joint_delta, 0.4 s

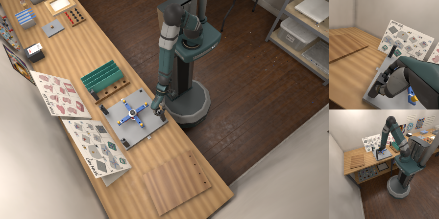R joints 66 33 131 -23 32, 288 -429 945, 34 3 -94, -1 -100 -3, 12, tips 16 28 124, 16 65 125, 7 45 62. Torso joints 722. Base. Camera 772 -633 2100, -38 19 -90, 58 81 -8

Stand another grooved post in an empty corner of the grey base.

R492522507449510488t501512497i502489497m500500500 B500500500
